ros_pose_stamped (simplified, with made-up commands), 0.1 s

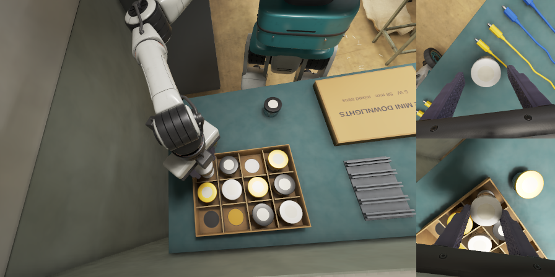R 586 -203 901, 0 0 -100, -90 44 0, 56. L 57 658 869, -1 0 -100, 35 94 0, 80. Base. Camera 691 -84 1425, -33 -22 -92, -24 96 -14
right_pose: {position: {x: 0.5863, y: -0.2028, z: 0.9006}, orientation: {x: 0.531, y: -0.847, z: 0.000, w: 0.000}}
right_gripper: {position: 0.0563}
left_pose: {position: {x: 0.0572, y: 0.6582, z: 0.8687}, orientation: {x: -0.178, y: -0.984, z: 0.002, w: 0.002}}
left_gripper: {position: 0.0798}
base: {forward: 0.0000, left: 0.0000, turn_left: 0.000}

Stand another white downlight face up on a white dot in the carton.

right_pose: {position: {x: 0.5863, y: -0.2028, z: 0.8746}, orientation: {x: 0.531, y: -0.847, z: 0.000, w: 0.000}}
right_gripper: {position: 0.0470}
left_pose: {position: {x: 0.0572, y: 0.6582, z: 0.8627}, orientation: {x: -0.179, y: -0.984, z: 0.001, w: 0.002}}
